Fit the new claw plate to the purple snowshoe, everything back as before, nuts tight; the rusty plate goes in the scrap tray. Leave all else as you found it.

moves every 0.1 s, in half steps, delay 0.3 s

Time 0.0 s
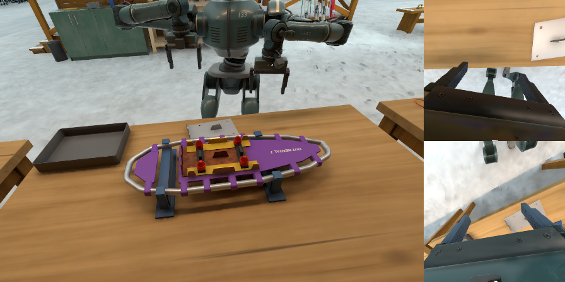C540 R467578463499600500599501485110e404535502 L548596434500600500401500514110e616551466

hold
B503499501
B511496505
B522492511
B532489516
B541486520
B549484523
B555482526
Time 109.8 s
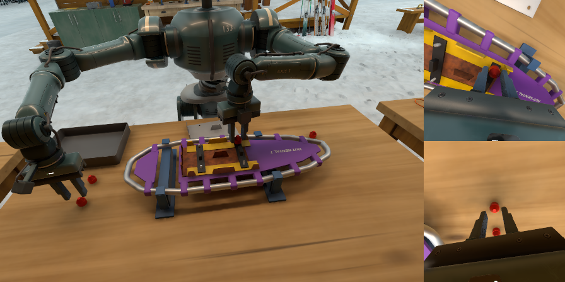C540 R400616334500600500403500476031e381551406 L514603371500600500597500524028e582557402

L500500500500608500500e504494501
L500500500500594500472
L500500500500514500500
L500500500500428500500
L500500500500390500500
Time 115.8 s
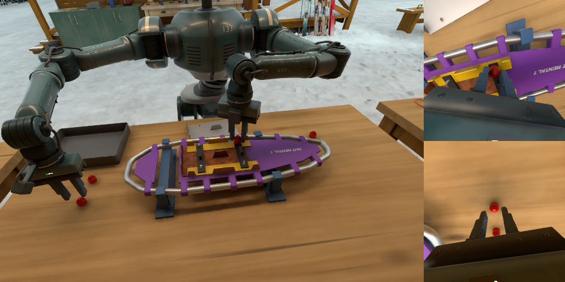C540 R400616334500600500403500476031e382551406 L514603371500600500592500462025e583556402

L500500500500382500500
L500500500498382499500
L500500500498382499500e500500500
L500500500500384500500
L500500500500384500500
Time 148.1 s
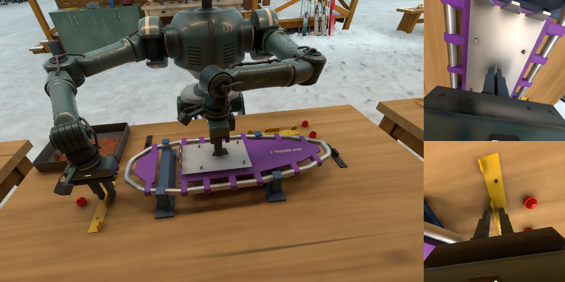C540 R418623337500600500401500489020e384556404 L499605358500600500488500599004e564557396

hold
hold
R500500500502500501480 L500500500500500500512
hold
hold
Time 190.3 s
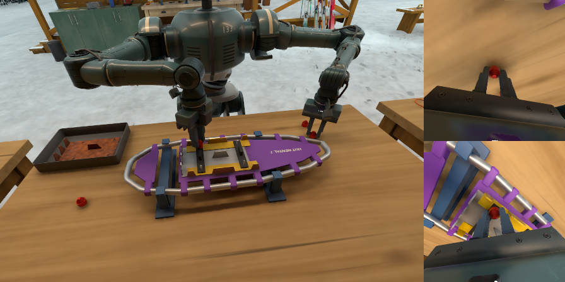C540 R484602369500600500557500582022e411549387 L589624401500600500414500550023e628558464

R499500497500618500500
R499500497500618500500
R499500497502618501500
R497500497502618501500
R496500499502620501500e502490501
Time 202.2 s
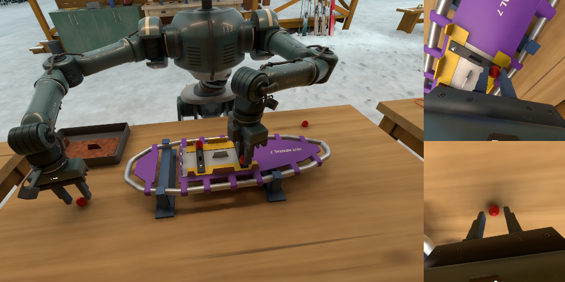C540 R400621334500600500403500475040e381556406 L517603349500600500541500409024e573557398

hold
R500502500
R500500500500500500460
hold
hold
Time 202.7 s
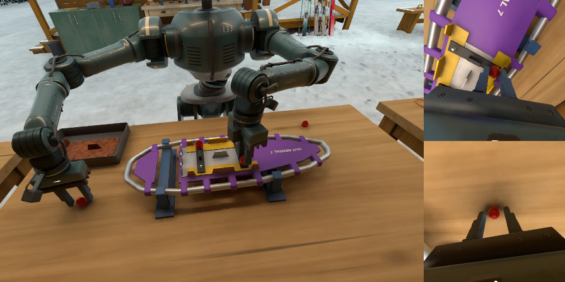C540 R400624334500600500403500475040e381557406 L517603349500600500541500409023e573558398

hold
hold
hold
hold
hold
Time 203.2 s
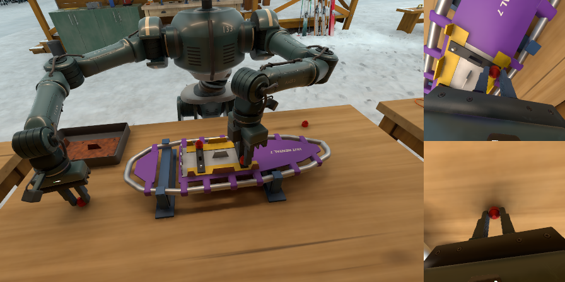C540 R400624334500600500403500475024e381557406 L517603349500600500541500409023e573558398

L499500497499550502500
L499500497499600502500e504492501
L501500498500616500500
L501500498500616500500
L501500498500618500500
L501500498500618500500e502490501
L501500496500618500500
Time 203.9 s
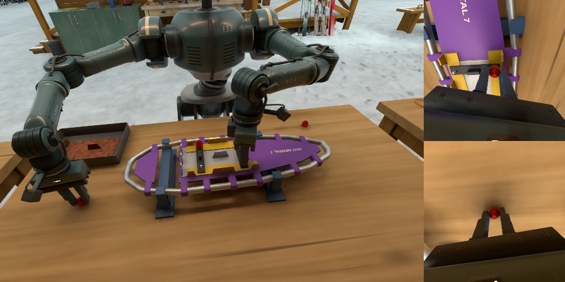C540 R399624334500600500403500475023e381557406 L517603349500600500483500401023e573557398

L501500496500618500500
L501500496500616500500
L499500496500618500500
L499500496499618502500e502490501
L499500496499618502500
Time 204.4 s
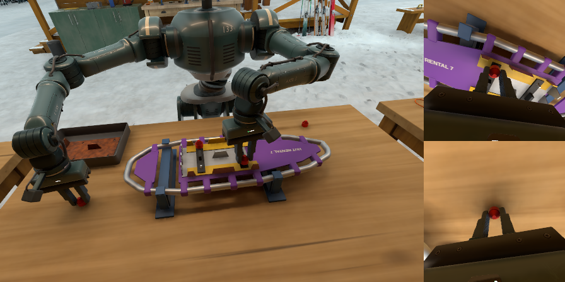C540 R400624334500600500403500475023e381557406 L517603349500600500404500473022e573556398

L499500497499618502500
L497500497499618502500
L497500497499618502500
L497500497499618502500e502492501
L497500497499618502500
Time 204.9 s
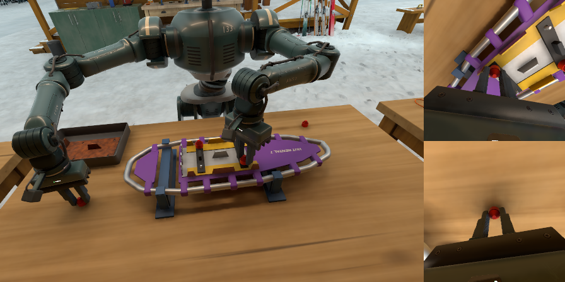C540 R400624334500600500403500475023e381557406 L517603349500600501433500574022e573555398

L496500499501618503500
L496500499501618503500
L496500499499618502500e502496501
L498500499500618500500
L497500501502618501500
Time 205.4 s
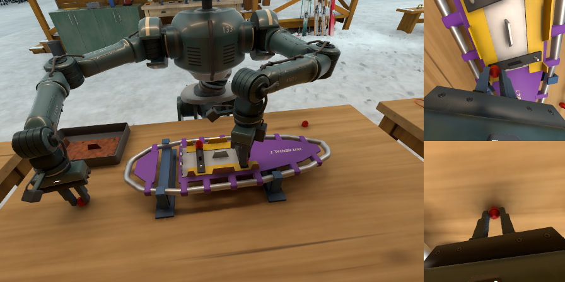C540 R400624334500600500403500475023e381557406 L517603349501600500548500588022e573554398

L497500501501618503500
L497500501502616501500e500494500
L497500501500618500500
L499500502499610502500
L500500500502568501500
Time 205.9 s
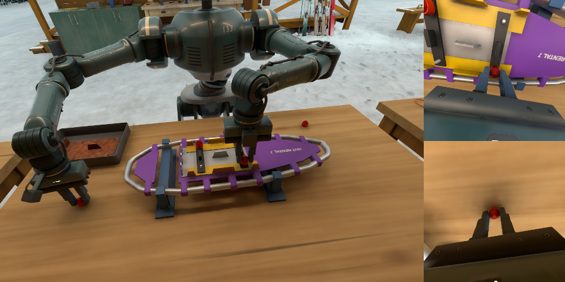C540 R400624334500600500403500475023e381557406 L517603349500600500600500495022e573554398

L500500500502524501500
hold
hold
L500500500500450500510
L500500500500400500506e502496501
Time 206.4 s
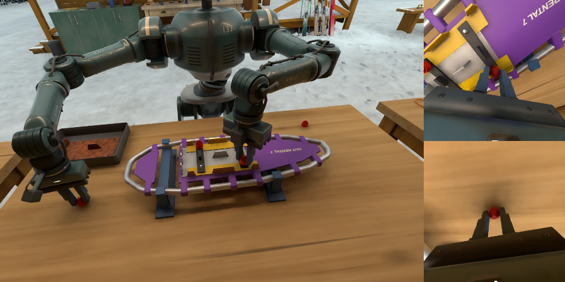C540 R400624334500600500403500475023e381557406 L517603349500600500577500436022e573554398

L500500500500384500500
L500500500500384500500
L499500502500382500500
L500500500500382500500e502498501
L500500500500384500500
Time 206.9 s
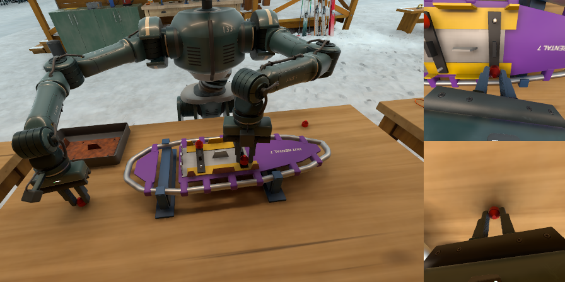C540 R400624334500600500403500475023e381557406 L517603349500600500600500501024e573553398

L500498500501382498500
L500500500501384498500
L500500500500384500500e502498501
L500500500500382500500
L500498500501382498500
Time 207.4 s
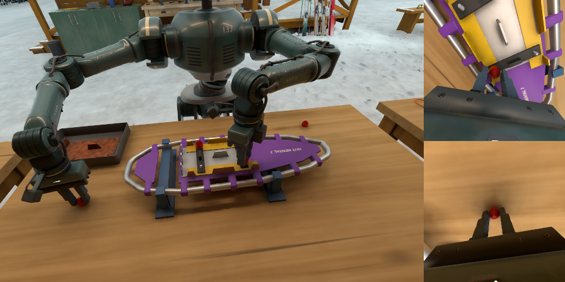C540 R400624334500600500403500475023e381557406 L517603349500600500542500591028e573554398

L500500500501384498500
L500500500498384499500
L500500500500384500500e502498501
L500500500500384500500
L500500500500382500500
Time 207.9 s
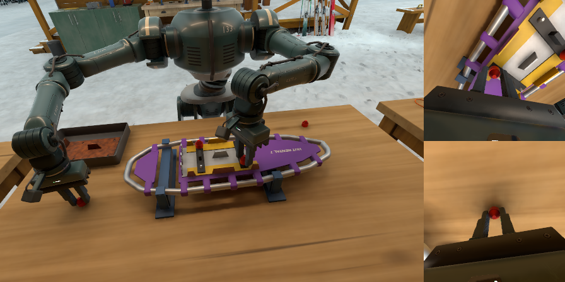C540 R400624334500600500403500475023e381557406 L517603349500600500446500584028e573555398

L500500500500384500500
L500500500500384500500e502498501
L500500500500382500500
L500498500501384498500
L500500500501384498500
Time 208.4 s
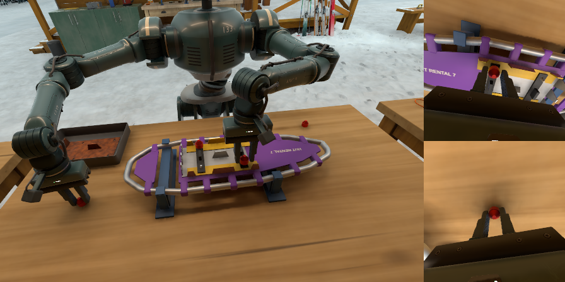C540 R400624334500600500403500475023e381557406 L517603349500600500403500478028e573556398

L500500500500382500500
L500500500500382500500e500502500
L500500500498382499500
L500500500498400499472
L500500500500482500500
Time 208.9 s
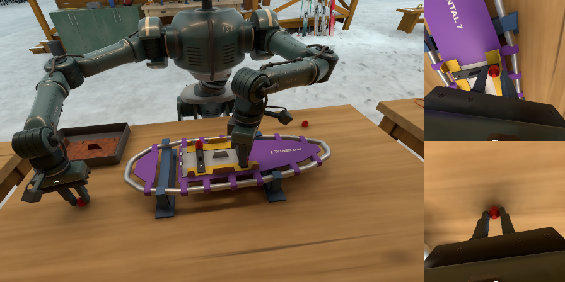C540 R400624334500600500403500475023e381557406 L517603349500600500478500402028e573557398

L500500500500572500500e502494501
L501500498500610500500
L501500498500616500500
L501500498500618500500e502492501
L501500498500618500500
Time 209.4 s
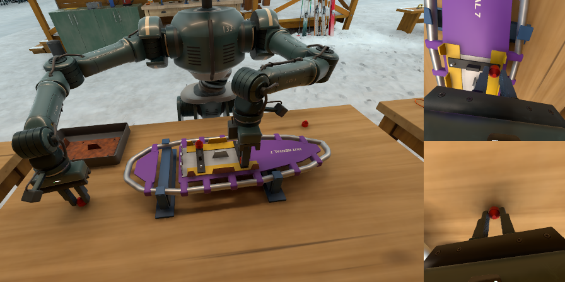C540 R400624334500600500403500475023e381557406 L517603349500600500493500400024e573557398

L501500498500618500500
L501500498500618500500
L499500497502618501500e496494499
L499500497502618501500
L499500497499616502500
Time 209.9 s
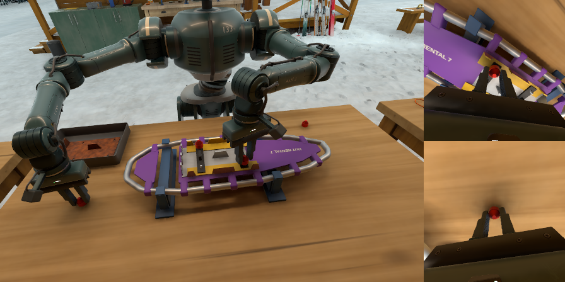C540 R400624334500600500403500475023e381557406 L517603349500600500407500463024e573556398

L499500497499616502500e502494501
L499500497499618502500
L499500497499616502500
L499500497499616502500
L497500497501618503500e500492500
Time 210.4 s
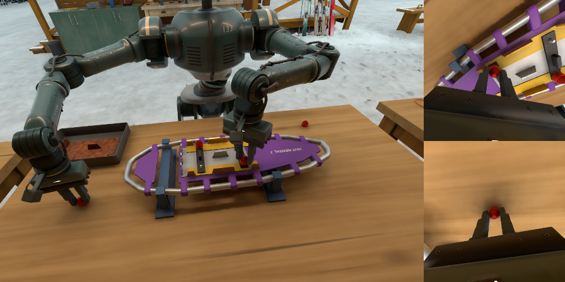C540 R400624334500600500403500475023e381557406 L517603349501600500426500568024e573555398

Re501494498 L496500499502618501500
L498500499500618500500
L498500499501618503500
L498500499501618503500
L498500499500616500500e500496500
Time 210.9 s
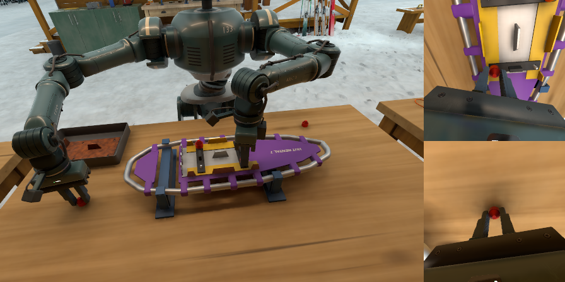C540 R400624334500600500403500475023e381557406 L517603349501600500529500596024e573553398

L498500499500618500500
L498500499500618500500
L498500499500618500500
L498500499502616501500e500494500
L500500500502608501500
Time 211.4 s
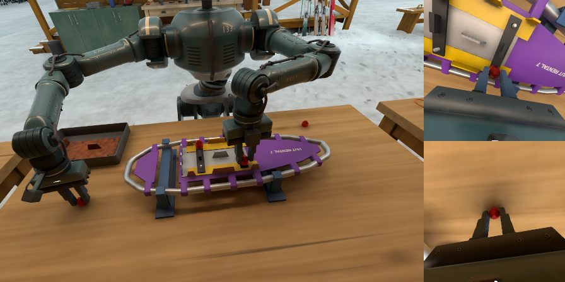C540 R400624334500600500403500475023e382556406 L517603349500600500599500515024e573553398

L500500500499568502500
L500500500499524502500
hold
hold
L500500500500450500510
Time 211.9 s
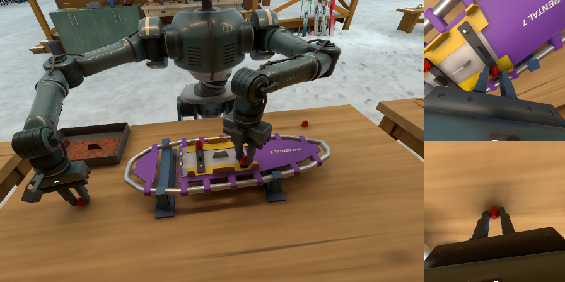C540 R400624334500600500403500475023e382557406 L517603349500600499576499435024e573553398

L500500500500400500504e499496497
L500500500500384500500
L500500500500384500500
L500500500500382500500
L500500500500382500500
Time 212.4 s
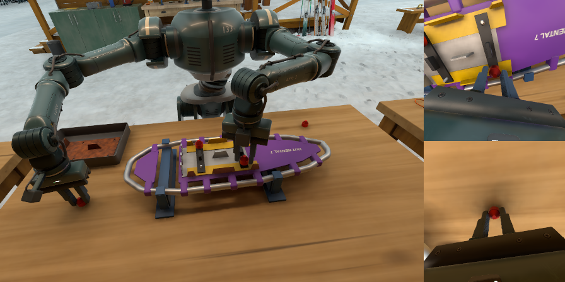C540 R400624334500600500403500475023e382557406 L517603349500600499598499478028e573553398

L500500500500384500500e502496501
L500500500500384500500
L500500500500382500500
L500500500500384500500
L500500500501382498500
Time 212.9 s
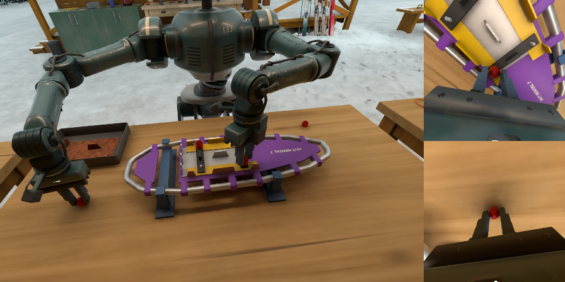C540 R400624334500600500403500475023e382557406 L517603349500600500571500571028e573554398

L500500500501382498500e496500499
L500500500500384500500
L500500500500384500500e502496501
L500500500500382500500
L500498500500382500500
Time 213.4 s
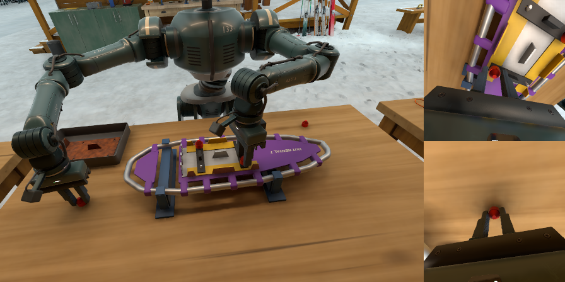C540 R400624334500600500403500475023e382556406 L517603349500600500457500590028e573555398

L500500500500384500500
L500500500501382498500
L500500500501382498500e498500499
L500500500498384499500
L500500500498384499500
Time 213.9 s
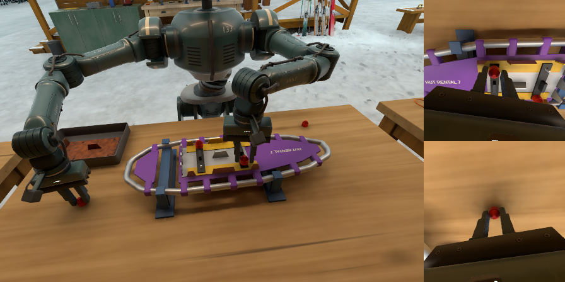C540 R400624334500600500403500475023e382557406 L517603349500600500400500500028e573555398

L500500500500382500500e500500500
L500500500500384500500
L500500500500384500500
L500502500500382500500
L500500500500400500472e502498501
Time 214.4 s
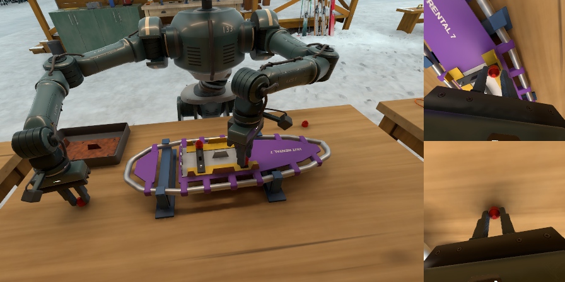C540 R400624334500600500403500475023e381556406 L517603349500600500457500410028e573556398

L500498500500484500500
L501498498498570499500
L501498498500608500500
L501498498500618500500
L501498498499618502500e504492501
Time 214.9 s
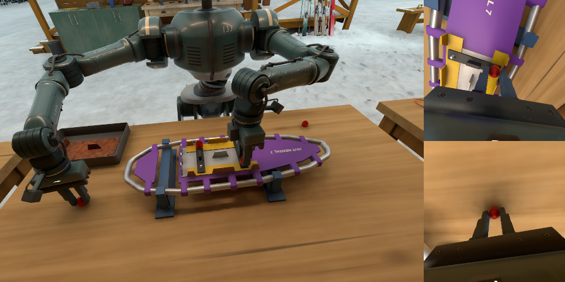C540 R400624334500600500403500475023e382556406 L517603349500600500514500401024e573557398

L501498498499618502500
L501498498499618502500
L501498498499618502500
L499498497499620502500e500494500
L499498497499620502500
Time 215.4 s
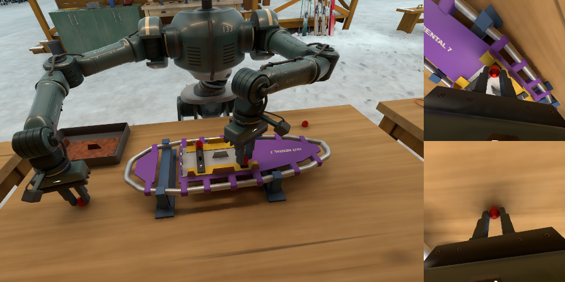C540 R400624334500600500403500475023e382556406 L517603349500600501418500443024e573556398

L499498497499618502500
L499498497499618502500e502496501
L499500497499618502500
L499500497501618503500
L499500497501620503500e502494501
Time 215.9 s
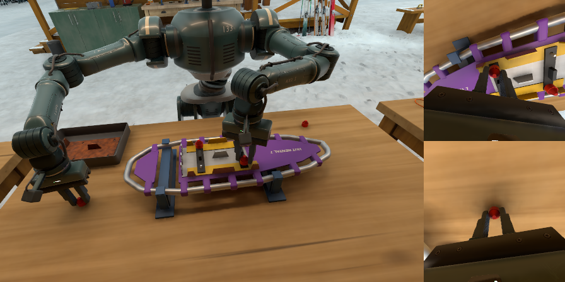C540 R400624334500600500403500475023e382556406 L517603349501600501408500539024e573555398

L499498497501618503500
L498498499501618503500
L498498499501618503500
L498498499502618501500e498494499
L498500499500618500500
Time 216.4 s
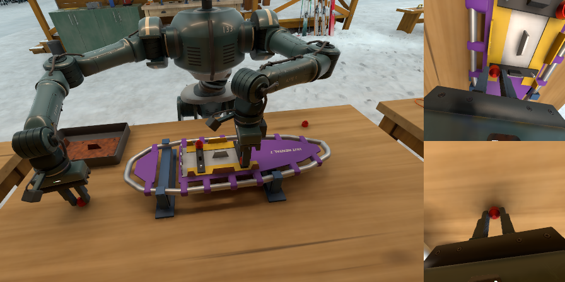C540 R400624334500600500403500475023e382557406 L517603349501600500507500600024e573554398

L498500499500618500500
L498500499500616500500e500496500
L498500499502616501500
L498500499502618501500
L498500499499618502500e504496501
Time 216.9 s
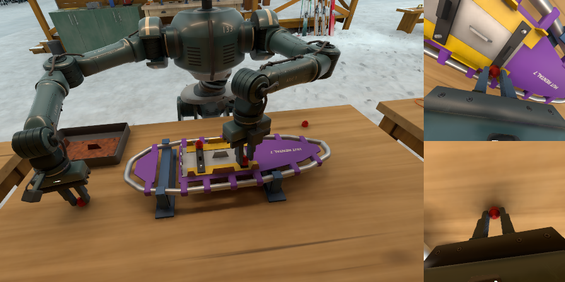C540 R400624334500600500403500475023e382557406 L517603349500600500593500537024e573554398

L500500500499610502500
L500498500499568502500
hold
hold
L500498500502500501500
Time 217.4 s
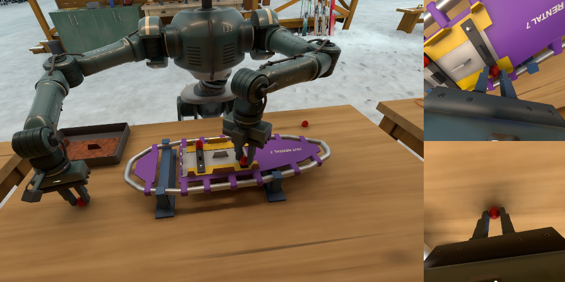C540 R400624334500600500403500475023e382556406 L517603349500600499578499438024e573553398

hold
hold
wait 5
L500496500500454500510
L500496500500408500504
L500496500500392500500e501494498
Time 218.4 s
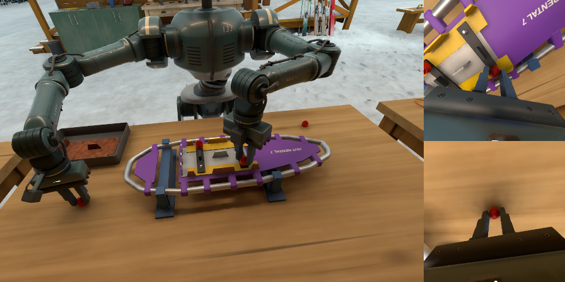C540 R400624334500600500403500475023e382556406 L517603349500600500576500435024e573553398

L500496500500392500500
L500496500500392500500
L500496500500390500500
L500500500501390498500
L500502500501392498500e498498499
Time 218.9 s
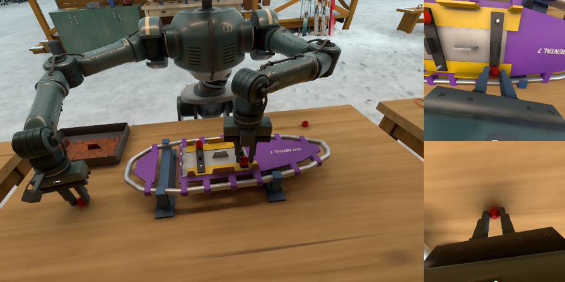C540 R400624334500600500403500475023e382556406 L517603349500600500600500505024e573553398

L499502502500392500500
L500500500498390499500
L500500500501392498500
L500500500500392500500e500500500
L500500500500392500500
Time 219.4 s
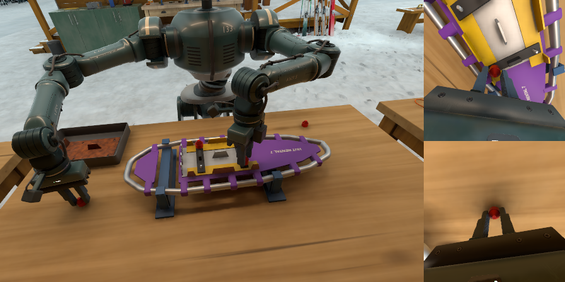C540 R400624334500600500403500475023e382556406 L517603349500600500546500589028e573554398

L500500500500392500500
L499502502500392500500e502502501
L500500500500392500500
L500498500500390500500
L500500500500390500500e500502500
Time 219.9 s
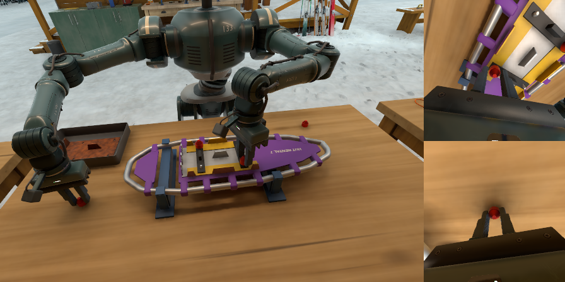C540 R400624334500600500403500475023e382556406 L517603349500600500446500584028e573555398

L500500500501392498500
L500500500501392498500
L500500500500392500500e502500501
L500500500500390500500
L500500500500390500500
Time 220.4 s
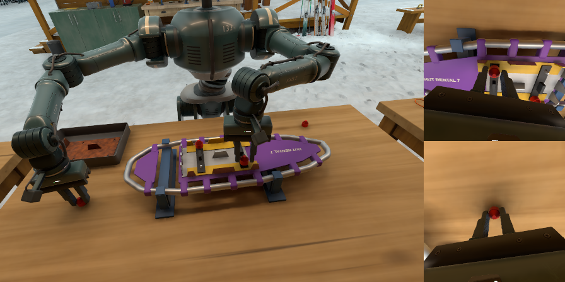C540 R400624334500600500403500475023e382556406 L517603349500600500400500507028e573555398

L500500500498392499500
L500500500498392499500e502502501
L500500500500392500500
L500500500500392500500
L500500500500406500472e502498501
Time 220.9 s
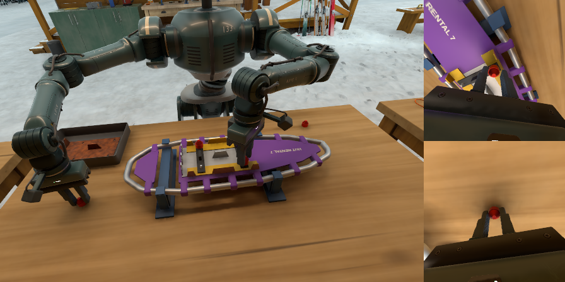C540 R400624334500600500403500475023e382556406 L517603349500600500453500412028e573556398

L500500500500486500500
L500498500500572500500
L501498498500610500500
L501498498500618500500
L501498498500618500500e500494500
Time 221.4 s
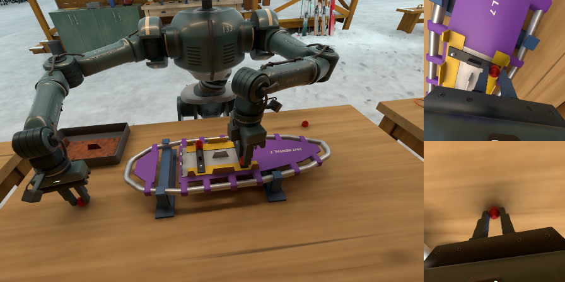C540 R400624334500600500403500475023e382556406 L517603349500600500524500403024e573556398

L501498498500618500500
L501498498500618500500e502490501
L499498497500618500500
L499498497502618501500
L499498497501618503500
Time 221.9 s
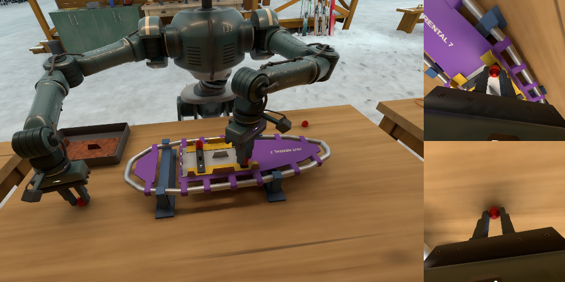C540 R400624334500600500403500475023e382556406 L517603349500600500425500434024e573556398

L499498497499618502500e502492501
L499500497499618502500
L499500497499618502500
L499500497499616502500
L499500497499616502500e504492501
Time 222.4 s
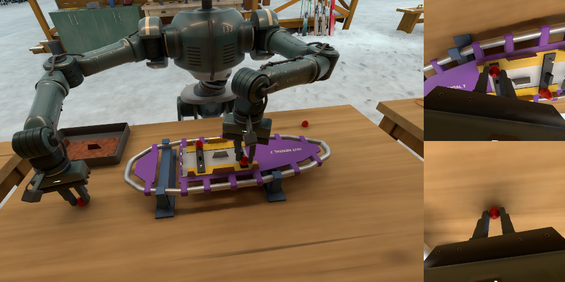C540 R400624334500600500403500475023e382556406 L517603349500600501408500539023e573555398

L499500497501618503500
L499500497502618501500
L499500497500616500500
L498500499500618500500e500496500
L498500499500618500500
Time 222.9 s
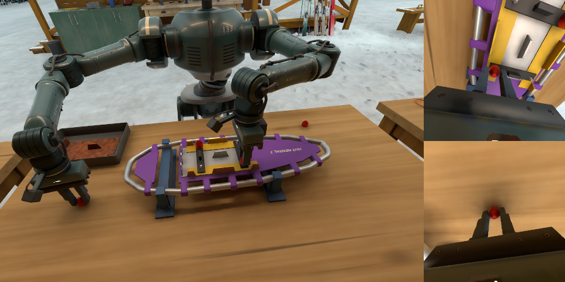C540 R400624334500600500403500475023e382557406 L517603349500600500496500600023e573554398

L498500499502618501500
L498500499502616501500
L498500499500616500500e503492499
L498500499499618502500
L498500499499618502500
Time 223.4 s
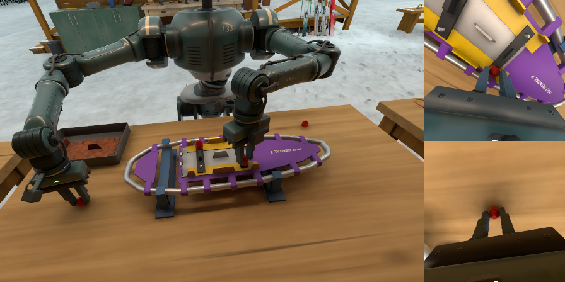C540 R400624334500600500403500475023e382556406 L517603349500600500588500547023e573554398

L498500499501610503500
L500500500502568501500
hold
hold
L500500500499500502500
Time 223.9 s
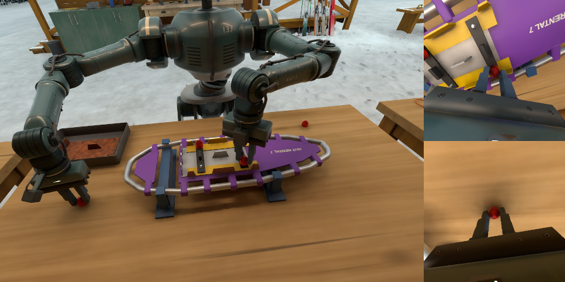C540 R400624334500600500403500475023e382557406 L517603349500600500587499451023e573553398

hold
hold
hold
hold
hold
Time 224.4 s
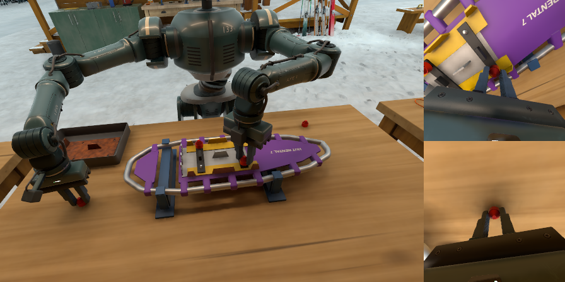C540 R400624334500600500403500475023e382557406 L517603349500600500576500435023e574554399

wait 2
L501502498500452500510e499492497
L501502498500404500505
L500500500500390500500
L502500501501388498500
L502500501501388498500
L500500500500388500500e502496501
L500500500500388500500
